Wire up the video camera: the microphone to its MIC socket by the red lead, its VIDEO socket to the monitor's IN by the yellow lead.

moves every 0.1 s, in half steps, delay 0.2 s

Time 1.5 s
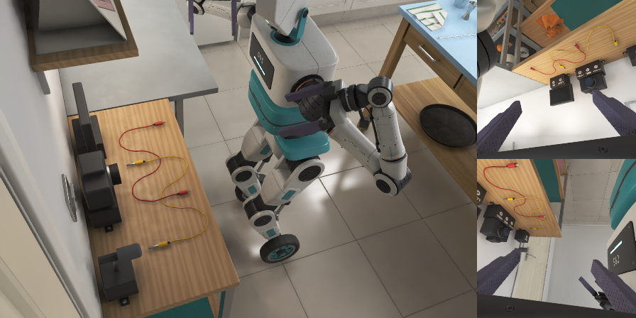C550 R497709560507553415600500508128e480737655 L550709470420557519481505402128e634738443

hold
B500500504
B500500516
B500500532
L501500499 B500500546
R500500497 B500500557
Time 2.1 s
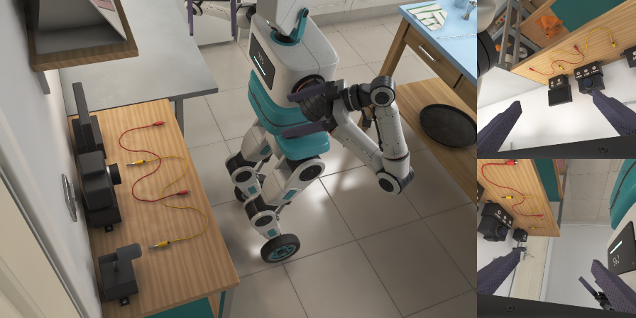C550 R497709558510553416599500511128e478737654 L553709469419557516484505401128e636738444

B500500565
B500500570
L501500501 B500500570
B500500566
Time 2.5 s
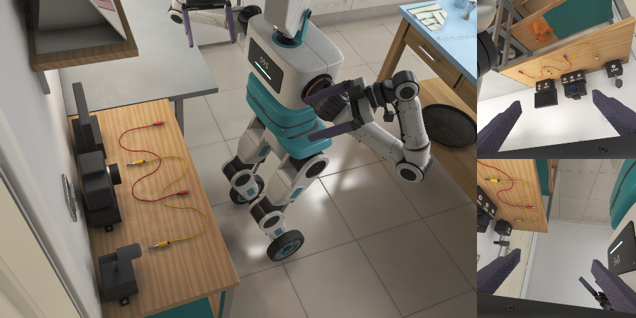C550 R498709544525553419596500529128e463737636 L569709467418557501502505400128e654739456

L500500500 B500500559
B500500548
B500500535
B500500519
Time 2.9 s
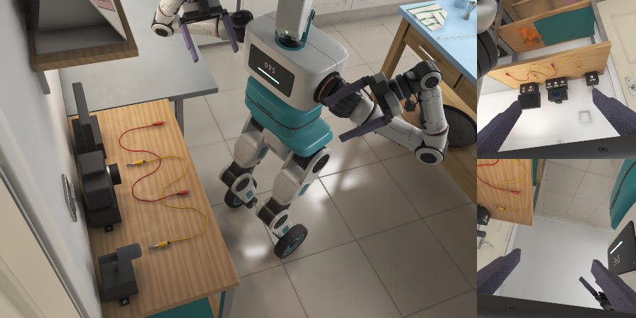C550 R502709530540553425588500547128e449737613 L587709468419557485521505402128e673739475

R500500503 L497500500 B502500502
B510500483
B521499465
R494502497 B531499451
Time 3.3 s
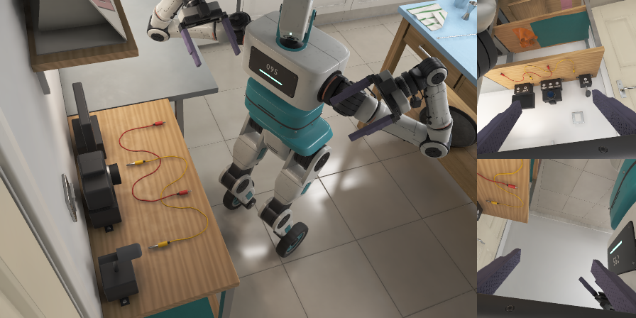C550 R503709527543553427586500551128e446737604 L590709468419556482525505403128e678739481

L494502497 B538498442
B539498439
R499500501 B536498443
B528499454
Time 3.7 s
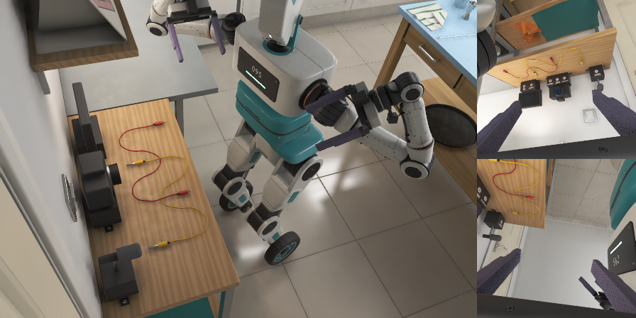C550 R488709529531553421593500537128e444737613 L565709457418557495510505401128e657738459

B518499471
L504498502 B507500489
hold
R504500499
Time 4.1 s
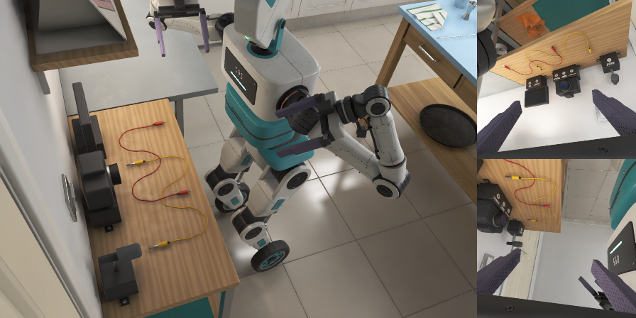C550 R476709532522553418597499525128e444737623 L544709451418557505497505400128e633738440

hold
hold
L500500500
hold
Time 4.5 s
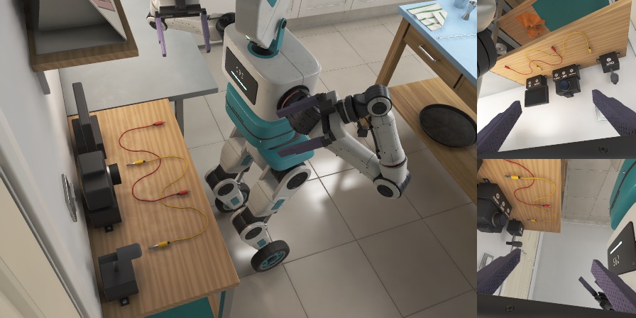C550 R477709532522553418597500525128e444737622 L546709452418557504498505400128e633738440

hold
R500502500501500499495 L497502500500500500494
R496510501506502494500 L490510501502500493500
R493520501512506489483 L477522502503498486483
R486534503522510482500 L462536503505498479500
R482546504530514477468 L450548506506496475467
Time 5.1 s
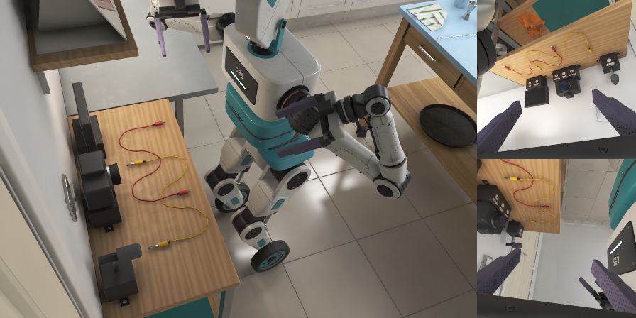C550 R477710532522554419597497525128e444737623 L545710452419558505498505400128e633737439

R477556502536518471500 L440558507508496468500
R474564502542520468485 L435564507506496463485
R473566504543524470500 L429566507506494463500
R474566505543526473485 L429566507506492463485
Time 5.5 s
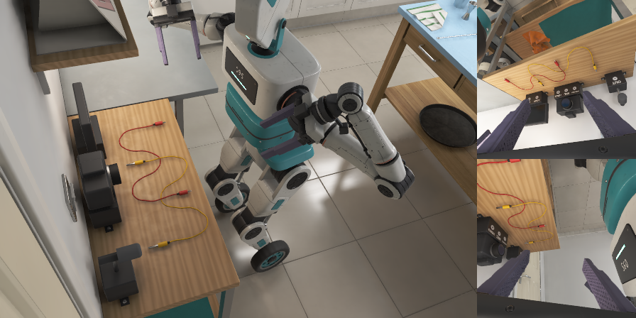C550 R473719532525566429596476512096e444735624 L535720453432573506502510401095e627726430

R474566505544526474500 L432564507506492463500
R473566504546528475484 L432564507506492463486e344486444
R474566502546530478500e488490476 L432564507505492462500
R476566504546530481488e490480484 L433562509504492463487
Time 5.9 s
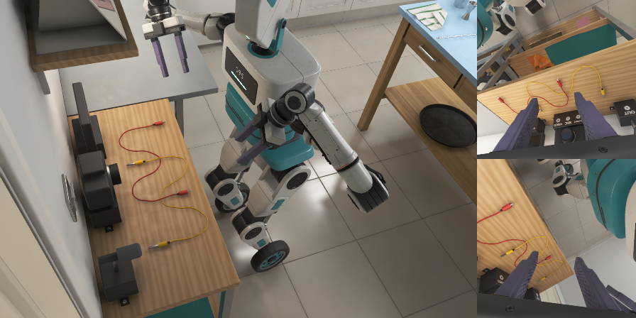C550 R468734533531580449588456483066e442733620 L519734455455589508510513401065e598716410

R474566505546530484500e490474484 L433564506502492465500
R474564505546530487500e489482477 L433564506502492465500e387504506
R476564504545532490500e488478473 L433564506502492465500e395496515
R476566504547532491500e488470470 L433562506502492465500e406484521
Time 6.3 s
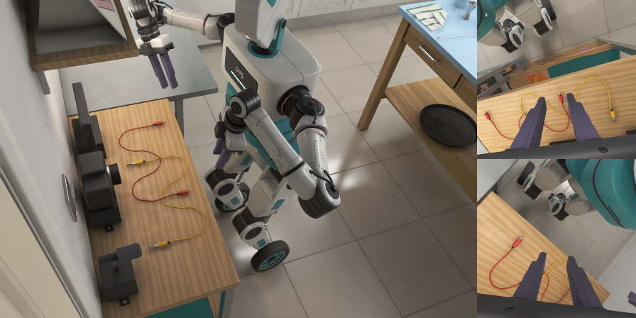C550 R462749534535589472573455448038e440729616 L505749456482598510519513403038e567717406

R476564501545532492500e487470463 L438564504501492463500e406478529
R476562498545532495500e487476454 L442564500499492462500e407478536
R479556498542528498500e488478453 L453562495499492465500e416488539
R482548498535524499500e491484456 L466556494498494472500e434494535
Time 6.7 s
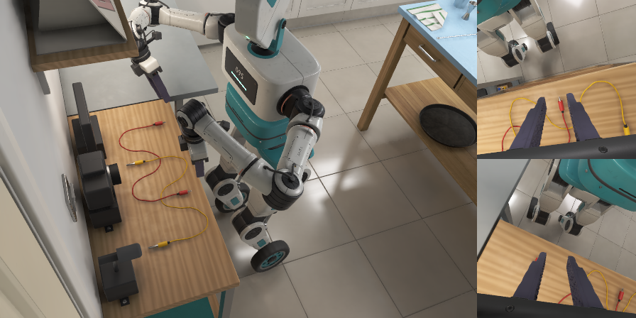C550 R457763535539592496554474420038e437724608 L491763458511599511528508404038e544714410

R485542495524516502500e495498466 L476546492499496482500e458492526
R486538494513510502500e496502476 L482534493500498492500
R490530496507506502500e497496489 L489524494
R492520497e497492494 L493516496
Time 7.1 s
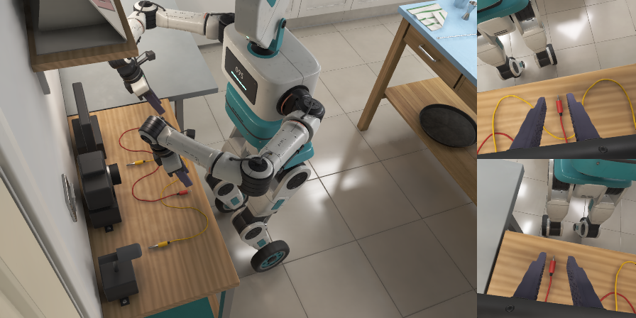C550 R452774534541590514538497408038e435721599 L483775457533594512533501406038e529712418

Re501494499 L497508497499500501500
R499502499
hold
hold
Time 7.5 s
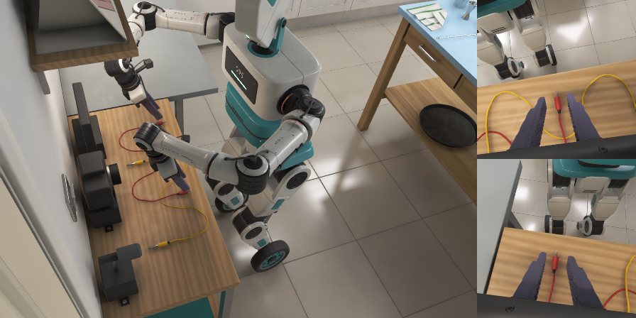C550 R451779533541590516536500407038e435720597 L481779457534593512533500406038e527713419

R500518500500498500494 L497516500500498500494
R497534500 L496534498
R497542500 L494544497500498500500
R497542500 L496542498
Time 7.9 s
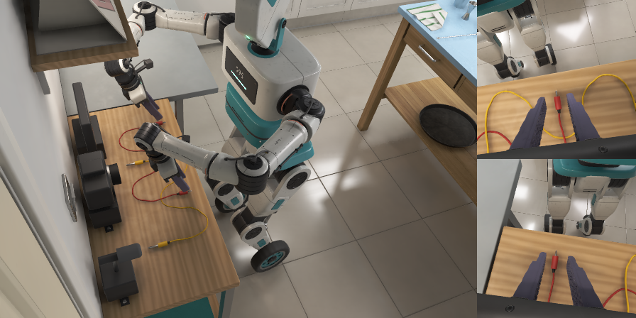C550 R451780533540590516536500407038e435721597 L481780457534593512534500406038e527714419

R500536500 L497534500
R500528500 L500526500
R500518500 L500518500
R500510500 L500512500
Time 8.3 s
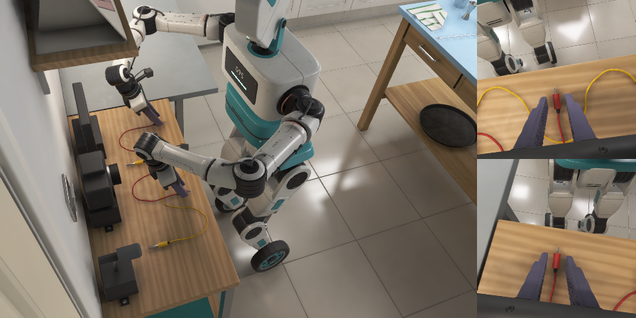C550 R450789533541590516536500407032e435725597 L480789456534593512534500406032e526718419

R500504500
R500502500
R500500500500500500468 L500500500500500500468
R500500500
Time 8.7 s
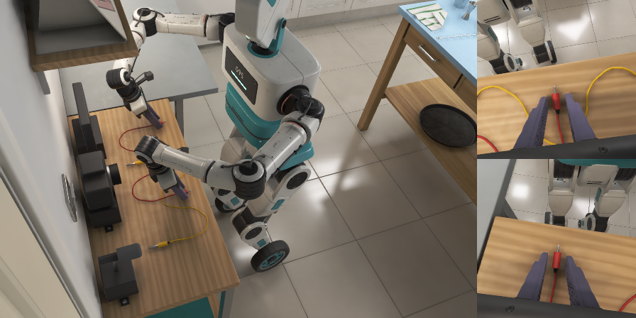C550 R450792533541590516536500407032e435726596 L480792456534593512534500406032e526720419

hold
hold
hold
hold
hold
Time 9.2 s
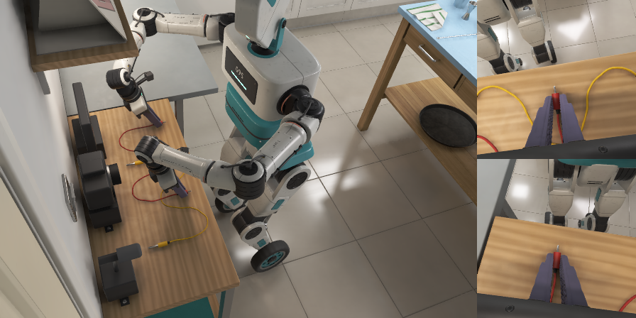C550 R450792533541590516536500407012e435726596 L480792456534593512534500406013e526720419

hold
R500484500497496500500 L500484500501502501500
R500466497494490500500 L500466497503508503500
R500454494489480503500 L500454494505520509500
R502454490484468504500 L500452492508534511500
R500458483480458505500 L500458486510544513500
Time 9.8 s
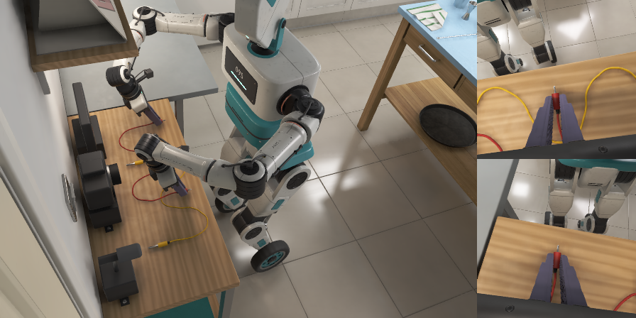C550 R450788533540590515540498408012e435725597 L480788456533594512532501405013e527718419

R499468476477452505500 L498468480510550516500
R499478470477448508500 L496476473511552517500
R498484463477448508500 L495484469510552516500
R498488458480448508500 L495490466507554516500
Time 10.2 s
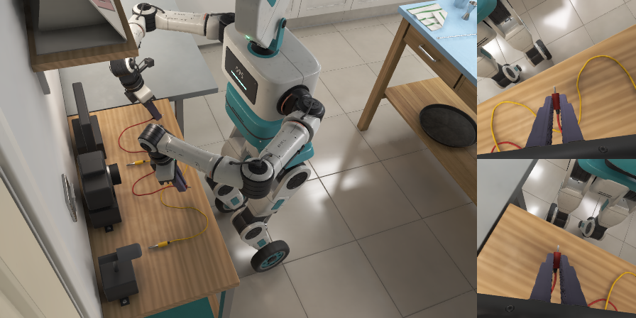C550 R450779529532594513565488425012e434721596 L480780453526596509500510400013e531715417

R498492455481448510500 L495492460505554514500
R498494452483446511500e499490465 L495494460505554514500
R498496452483446511500e501488466 L494496459504554516500
R497498450486446511500 L495498457501554516500
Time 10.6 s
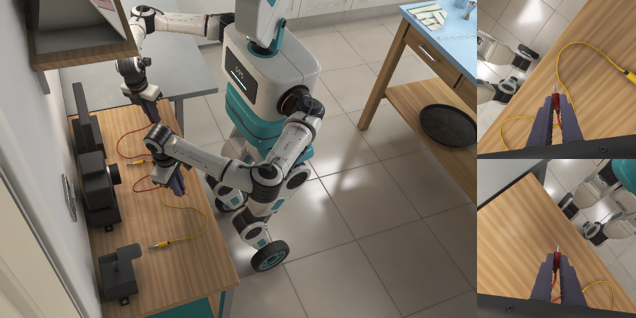C550 R450777521521597509590484459012e434720589 L479777445518598506460513409013e537714414

R497498450487446512500 L495498457500554514500
R497496450487446512500 L492496457500554514500
R497498450490446513500 L494498456498554513500
R497498450493446513500 L494498456497556511500
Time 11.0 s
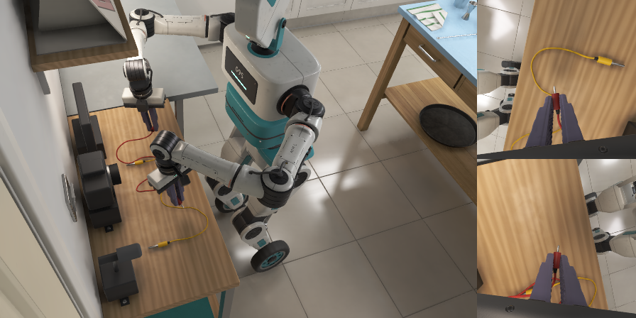C550 R449776510510599505599490501012e435718581 L477776436508600503426508434013e543715411

R497500448494446514500 L494498456497556511500
R497500445494446517500 L494500453495554513500
R497500445495446515500 L494502453493554513500
R497502442498446516500 L493504452491556511500
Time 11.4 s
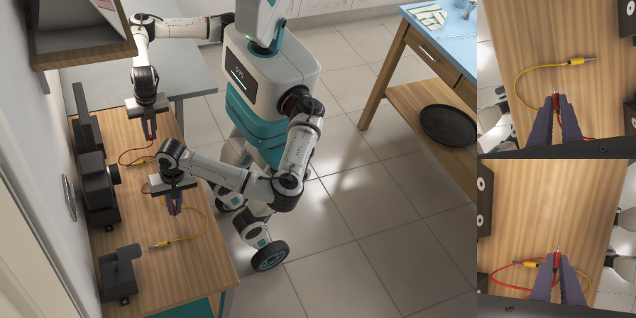C550 R449776499499600501591500541012e436717572 L476775427500600500405499470013e549716409

R496506440500446517500 L491506447490556510500
R496508438500446517500 L491508445489554508500e526502495
R497508436501446518500 L491508445489554508500e521500496
R497508436504446518500 L491506445487554510500e521502496
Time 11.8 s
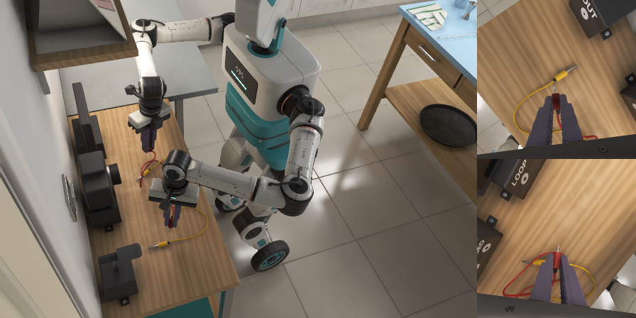C550 R448776486488599497566511575012e439716561 L474776416490599496401491512013e555718407

R494508436505446520500 L493508446486554508500
R494506436505446520500 L493508446483554508500
R494508439508446520500 L488510447483554508500
R493508443509448521500 L488510450481554507500
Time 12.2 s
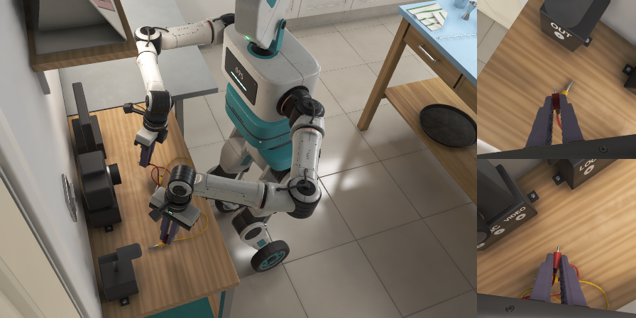C550 R447778472476597492528515595012e444715550 L473778404481598493415488551013e560718406

R488508447509450521500 L487508454481552507500
R487508457510456519500 L485508462483546505500
R485508464510462516500 L482508467484538504500
R479508470507472513500 L476508475487528504500
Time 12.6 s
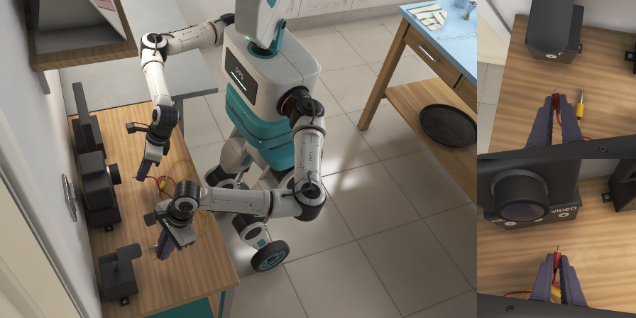C550 R445780459465593488488508599012e451714541 L470780393473596489443493582013e563720406

R475508477505482509500 L474508478491518503500
R478508485 L476508484496508501500
R485506490501496501500 L483504491
L492502497499500501500
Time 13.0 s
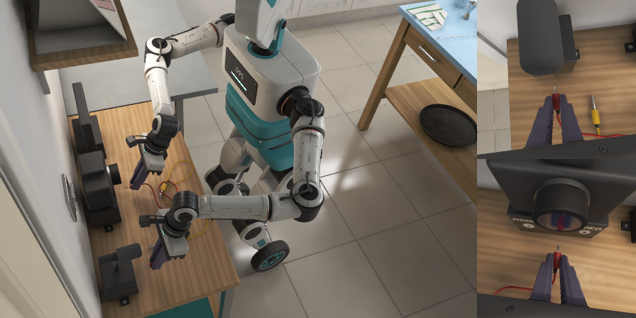C550 R441782453460590485466500594012e454715536 L465782387468594488463499593013e561722406

R497500500 L497500500
hold
hold
R499500499 L500500500500502500500
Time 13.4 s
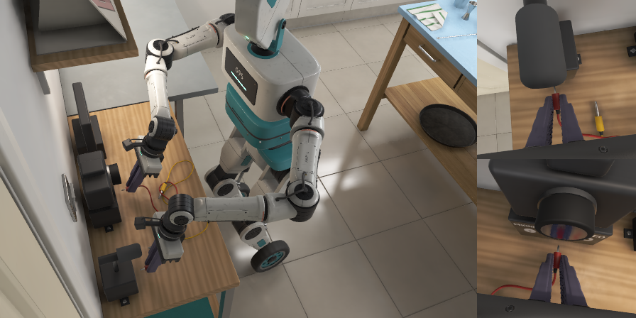C550 R439782451459590485464499593012e455716535 L463783385467593487464500593013e559722406

R496500496 L497498497
R494500494 L496498496
R492500494497500500500 L493500496
R489498494 L493500496500502500500
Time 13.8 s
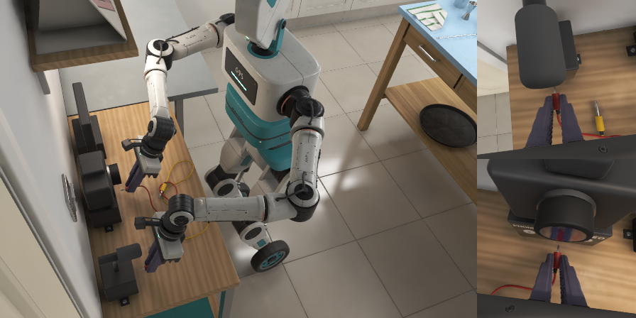C550 R438782451459590485464499593012e455716535 L463783385467593487465500594013e559722406

R489498494 L492500497
R492500494 L490500496
R490500496 L490500496
R489500497 L489500497
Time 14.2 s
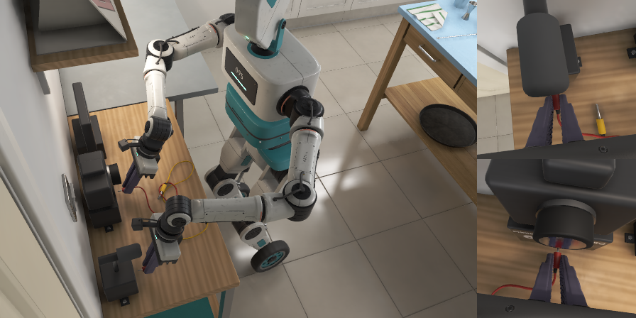C550 R436782450460590484464500593012e455716535 L461783384467594488466500594013e557722407

R490500496 L490500496
R490500496 L490500496
R487500495 L489500497
R487500495 L487500495
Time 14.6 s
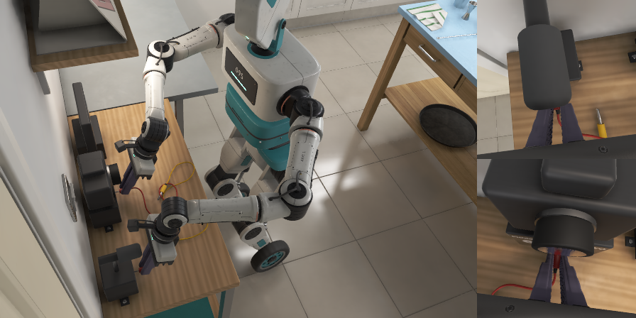C550 R434782449460590484464500593012e456716534 L459783383467594488466500594013e555722407

R485500495499502501500 L486500494499500501500
R485500495 L486500494
R480500494 L482500493
R479500492 L479500492
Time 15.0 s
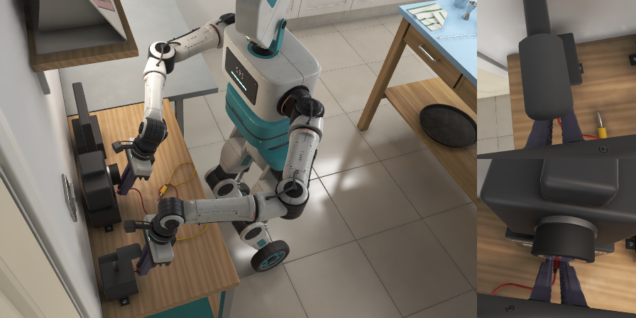C550 R432782448460590484465500593012e457717533 L457782383467594488466500594013e552722408

R476500492 L478500491
R479500492498500504500 L482500493
hold
hold
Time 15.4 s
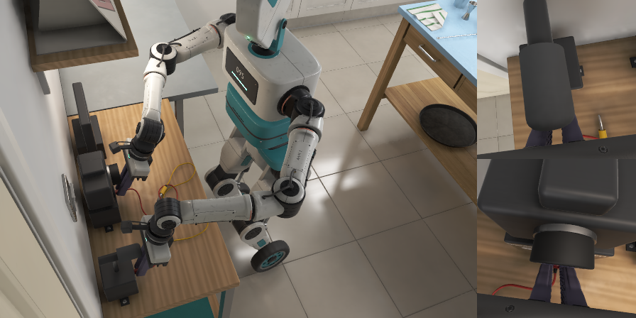C550 R431782448461591485465500594012e458717533 L456782382468594488465500594013e550722408

R493500498 L493500498
R501500501 L501500501
R503500503 L504500502
hold
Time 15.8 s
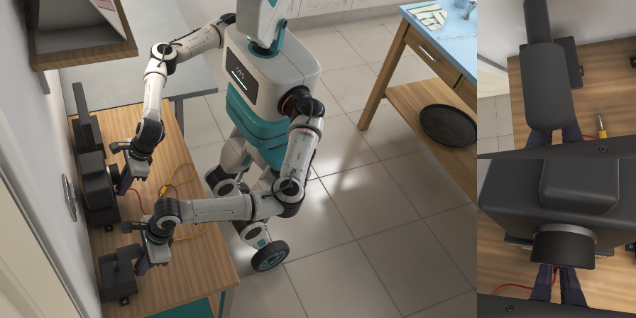C550 R431782448460590485465500594012e458717533 L456782382468594488465500594013e550722408

hold
L500500500
R499500501501500499514 L497500500500500500514
R499500501501500499513 L499500499500500500512
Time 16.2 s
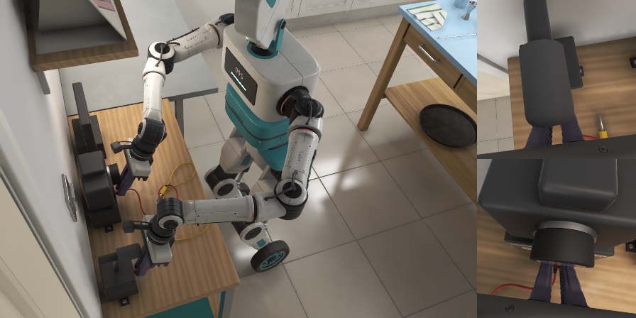C550 R431782448459590484465501593012e457717534 L456783382466593487466500594013e552722407

hold
hold
hold
hold
